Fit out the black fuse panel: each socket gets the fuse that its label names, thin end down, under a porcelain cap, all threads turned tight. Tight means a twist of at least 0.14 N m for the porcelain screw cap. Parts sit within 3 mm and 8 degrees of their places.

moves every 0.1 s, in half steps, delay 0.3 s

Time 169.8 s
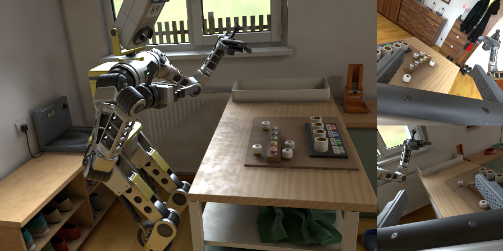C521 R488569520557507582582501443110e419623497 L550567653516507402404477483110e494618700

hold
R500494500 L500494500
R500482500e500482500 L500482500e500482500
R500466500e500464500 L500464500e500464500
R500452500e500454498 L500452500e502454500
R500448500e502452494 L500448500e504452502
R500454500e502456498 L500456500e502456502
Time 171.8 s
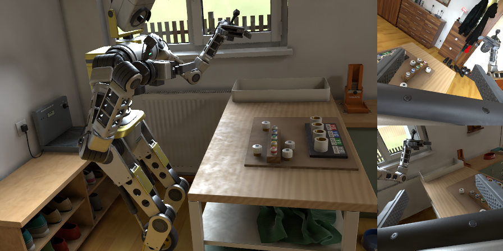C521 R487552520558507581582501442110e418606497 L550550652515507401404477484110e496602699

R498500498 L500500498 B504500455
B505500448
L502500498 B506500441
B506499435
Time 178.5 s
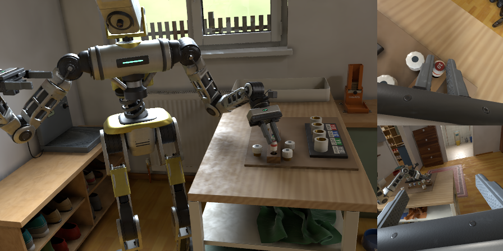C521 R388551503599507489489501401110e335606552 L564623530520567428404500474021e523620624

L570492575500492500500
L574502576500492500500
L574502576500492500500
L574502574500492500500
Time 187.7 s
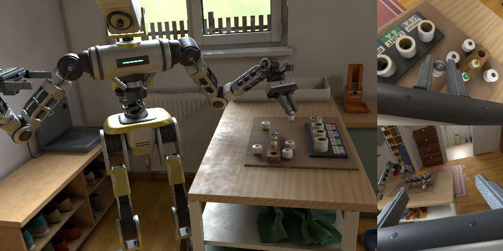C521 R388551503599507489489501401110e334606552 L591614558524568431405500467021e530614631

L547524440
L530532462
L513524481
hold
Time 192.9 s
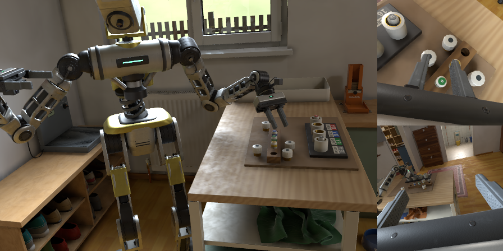C521 R388551503599507489489501401110e334605552 L571624552523568430405500469034e513619636

hold
hold
L500520500
L500538500
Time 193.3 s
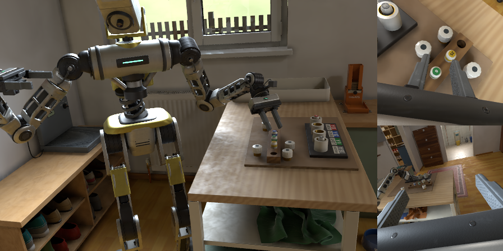C521 R388551503599507489489501401110e335605552 L569625553522568430405500469034e510619637

L500542500
L500538500
L500524502
hold
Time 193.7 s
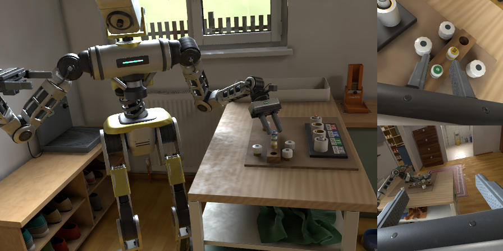C521 R388551503599507489489501401110e335605552 L569631553522568430405500470034e507620637

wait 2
L500500500500502500480
hold
L500500500500500500500
hold
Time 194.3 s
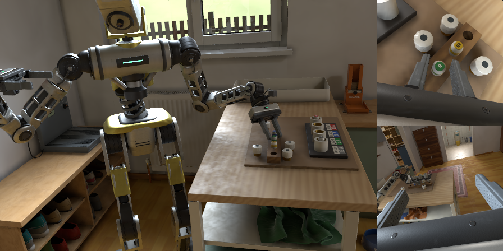C521 R388551503599507489489501401110e335605552 L569634553522568430405500470034e506620637

hold
hold
hold
hold
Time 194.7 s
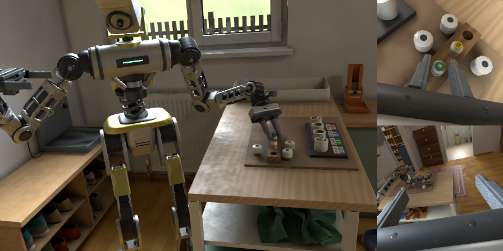C521 R388551503599507489489501401110e335605552 L569634553522568430405500470021e506620638

L500500500500500500490
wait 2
L500482500e506502494
L500460500
L504440500
L512428499500498500500
L534428500
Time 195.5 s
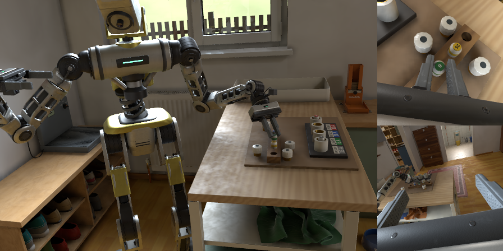C521 R388551503599507489489501401110e335606552 L569630553522568430405500470021e508620637

L558438501
L578462500500498500500
L590486499
L596498501
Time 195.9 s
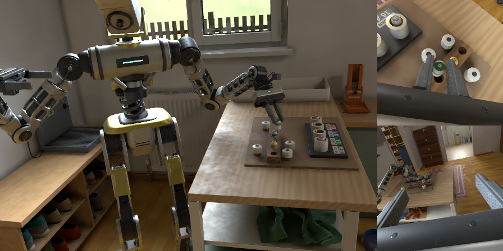C521 R388551503599507489489501401110e335606552 L576616554522568430405500469021e521616635

L598502503500496498500e551480473
L596508503
L588514501
L564524501500498500500
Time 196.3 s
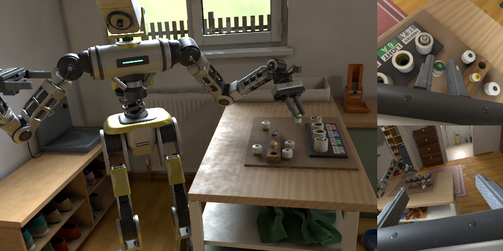C521 R388551503599507489489501401110e335606552 L597614554524568430405500468021e534611631

L538530500
L516520501
hold
hold
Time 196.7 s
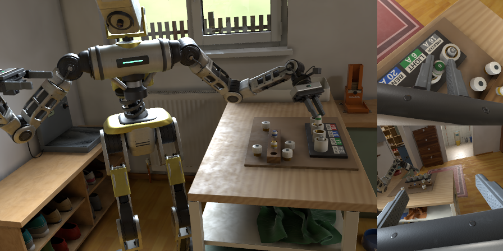C521 R388551503599507489489501401110e335606552 L611618554524568430406500467021e540608627

L498502500
L498504500
L498520500
L498536500
L500542500
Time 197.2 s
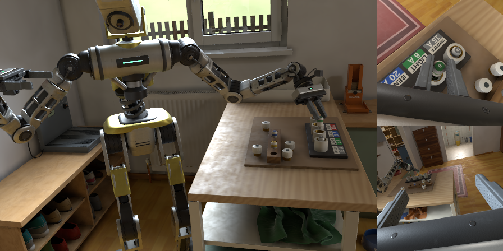C521 R388551503599507489489501401110e334606552 L612619554525568431406500466021e540608627

L500540500
L500532500
L500524500
hold
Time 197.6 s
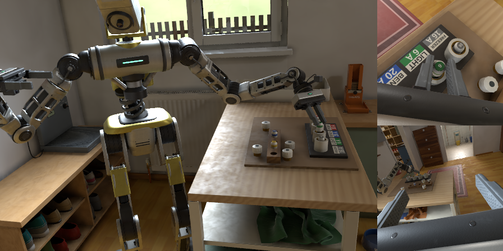C521 R388551503599507489489501401110e334606552 L612627554525568431406500466021e538610627

L500504500
hold
hold
L500500500500500500513
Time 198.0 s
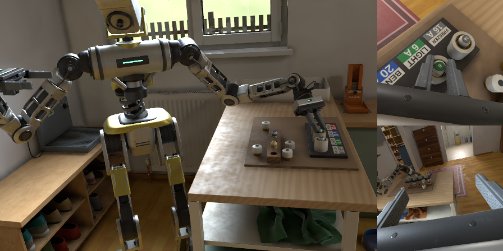C521 R388551503599507489489501401110e334606552 L612631554525568431406500466021e537611627

hold
hold
hold
hold
hold
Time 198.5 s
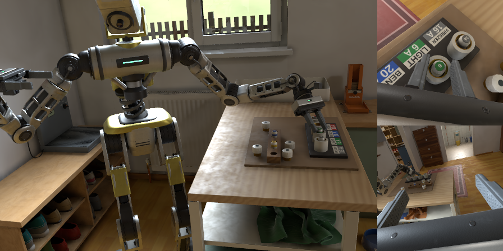C521 R388551503599507489489501401110e334606552 L612631554525568431406500466034e537611627

L500494500
L500482500
L496476498e502498498
L488480497e496504498
L482490495
L476498493
L480504493
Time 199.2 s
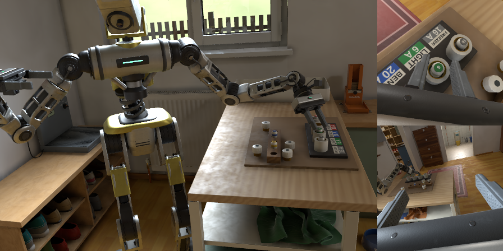C521 R388551503599507489489501401110e335605552 L611627554525568431406500466034e537611626

L490512497
L498518500
L500524500
L500530500
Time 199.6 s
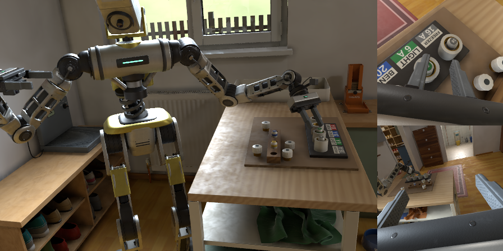C521 R388551503599507489489501401110e334606552 L607627553525568431406500466034e535612627

L498538502
L498538502
hold
hold
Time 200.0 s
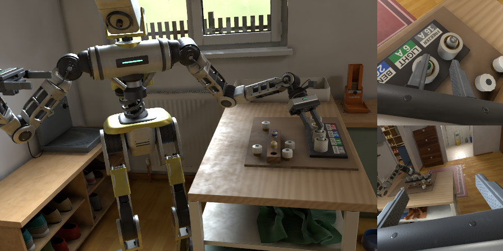C521 R388551503599507489489501401110e335605552 L607629553526566430406502466034e534613627

L496540504
hold
L496526504
L496500502
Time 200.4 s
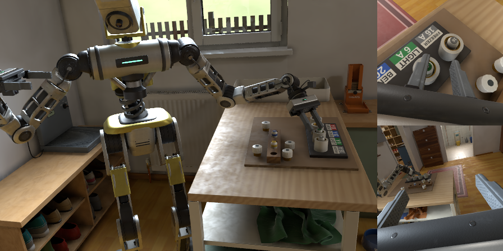C521 R388552503599507489489501401110e335606552 L607629552528565429406503466034e533614627

L480478507
L453458516
L425460528e458510532
L410482535e434520535
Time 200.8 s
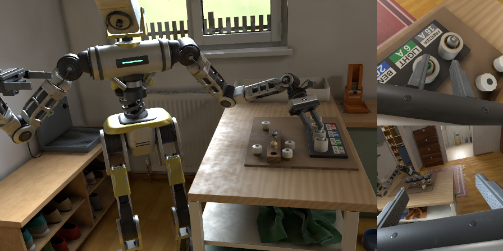C521 R388552503599507489489501401110e334606552 L606628553526567430406501466034e534613629

L404500537500502502500e420520538
L400506537
L414510532
L435518523
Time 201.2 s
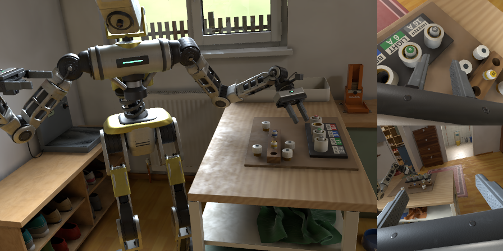C521 R388551503599507489489501401110e334605552 L590622559525568431406500466034e521616636

L461520514500502500500
hold
hold
hold
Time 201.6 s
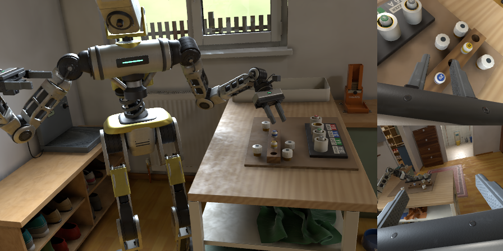C521 R388551503599507489489501401110e335605552 L574624565525568431406500467034e508617641

L500518500
L498536500
L498544500
L500540500
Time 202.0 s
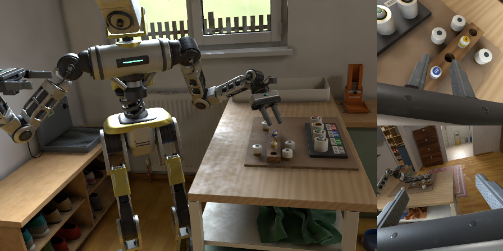C521 R388551503599507489489501401110e335605552 L572626565524568430405500467034e505618642

L500524500
L500508500
hold
hold
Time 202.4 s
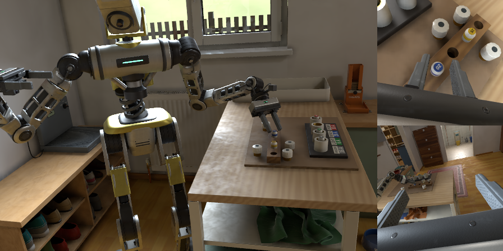C521 R388551503599507489489501401110e335605552 L572634565524568430405500467034e501619641

L500500500500500500480
hold
hold
hold
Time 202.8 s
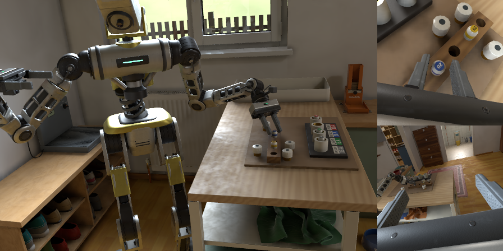C521 R388551503599507489489501401110e335605552 L572635565524568430405500467021e501619641

hold
L500500500500500500490
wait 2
L500480500
L500458500
L504438502e532494502
L512426503500498500500
L536428504
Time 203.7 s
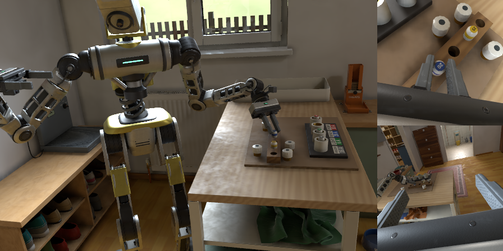C521 R388551503599507489489501401110e335605552 L572632565524568430405500467021e503618642

L562440507500498500500
L583464510
L593488513500498500500
L597500513
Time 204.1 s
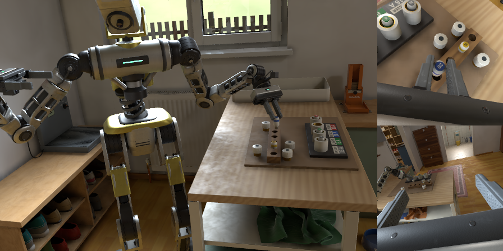C521 R388551503599507489489501401110e334606552 L578617566525568431406500467021e516615641

L599502513500496498500
L597506515e555478475
L591514513
L567524511
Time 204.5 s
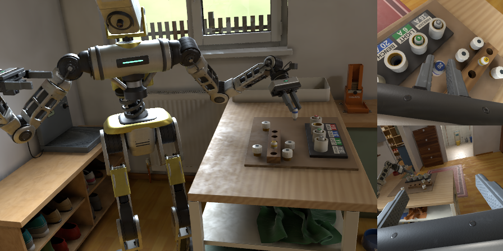C521 R388551503599507489489501401110e335606552 L598614569525568431406499466021e530609639

L540530506
L516522503500498500500
hold
L500502500
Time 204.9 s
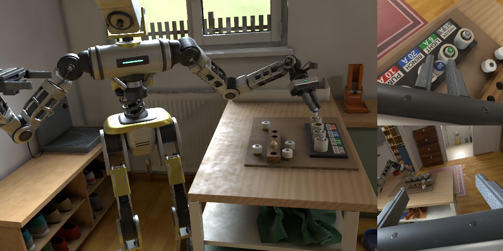C521 R388551503599507489489501401110e335606552 L614617572526568431406500465021e538606635

hold
L500504500
L500520500
L500536500
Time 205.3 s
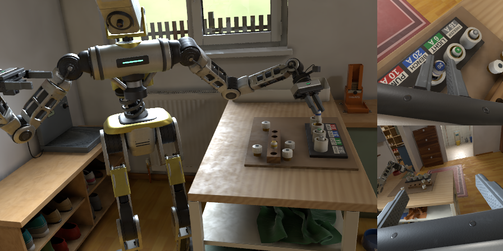C521 R388551503599507489489501401110e335606552 L616619572526568431407500464021e538606634

L500542500
L500540500
L500530500
L500522500
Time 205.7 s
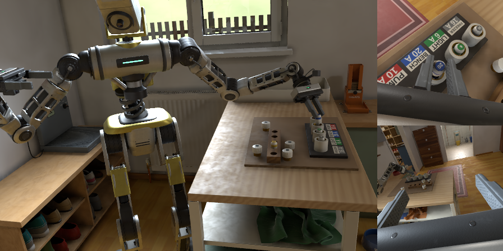C521 R388551503599507489489501401110e335606552 L616626572526568431407500464021e536608634

L500512500
L500504500
hold
hold
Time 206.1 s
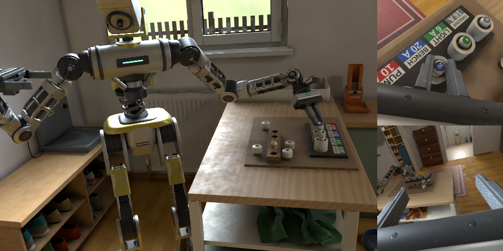C521 R388551503599507489489501401110e335606552 L616631572526568431407500464021e535609633

L500500500500500500513
hold
hold
hold
hold
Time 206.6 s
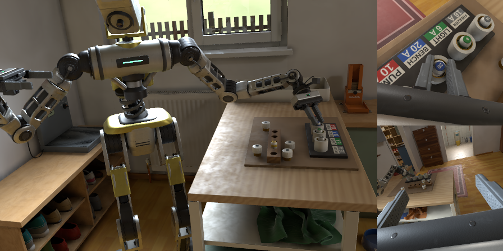C521 R388551503599507489489501401110e335606552 L616631572526568431407500464034e535609633

hold
L500494500
L500482500
L496474498
L488480497
L482490495
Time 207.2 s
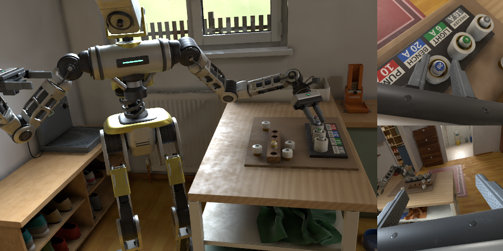C521 R388551503599507489489501401110e335606552 L616629572526568431407500464034e535609634

L478498493
L480504493e484514499
L490512497
L498518498
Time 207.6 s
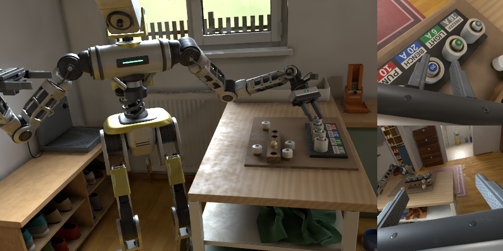C521 R388551503599507489489501401110e335606552 L613626571526568431407500464034e534609635

L500524500
L498532500
L498538502
L498540504
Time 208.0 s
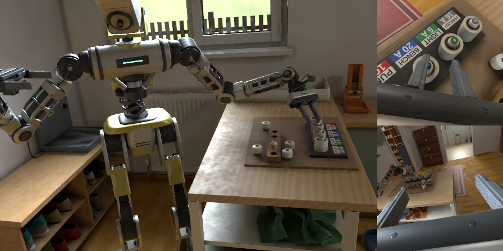C521 R388551503599507489489501401110e334606552 L611628570527567431407501464034e532611634

hold
hold
L496514506511494515516
L492488504517490523500
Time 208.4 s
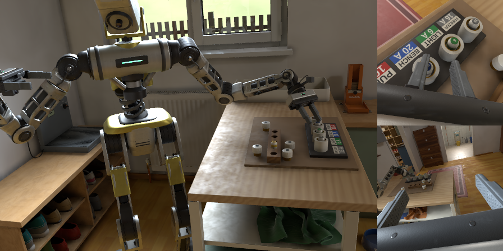C521 R387552503599507489489501401110e335606552 L611629570529565430407503464034e531612634

L476464491522484529500
L451446478522480529500
L424464468524478529500e520482495
L410492459523476527500e513494487
